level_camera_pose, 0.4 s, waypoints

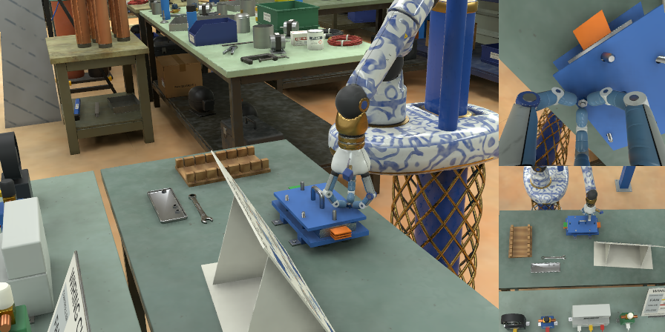R 204 638 1308, -1 100 -1, -73 0 68, 18, tips 0 -17 132, 15 9 133, -15 9 133. Base. Camera 703, -2 37 93, 100 5 0
R551659577499600499427500568018t500500500i500500500m500500500 B500500500

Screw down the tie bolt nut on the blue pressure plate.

R551659577498600498402498479015t500502501i497498500m503499500
